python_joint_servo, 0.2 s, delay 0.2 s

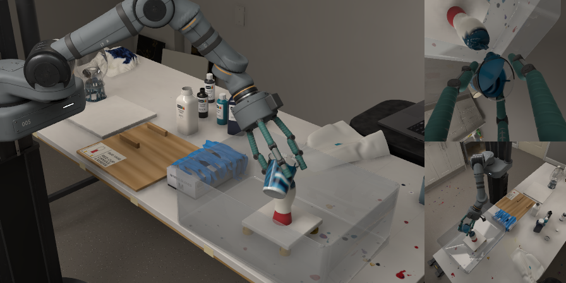R joints -11 -33 54 85 -86 42 118, 726 294 218, 69 -13 -72, 33 93 15, 76. Torso joints 829. Base. Camera 1265 -684 904, -54 69 -48, 79 62 0
arm.servo_j([-0.198, -0.573, 0.947, 1.492, -1.493, 0.733, 2.067])
arm.gripper.move(0.076)
torso.move(0.829)
base.move(0.000, 0.000, 0.000)

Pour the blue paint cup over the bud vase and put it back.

arm.servo_j([-0.232, -0.560, 0.973, 1.468, -1.520, 0.810, 2.024])
arm.gripper.move(0.074)
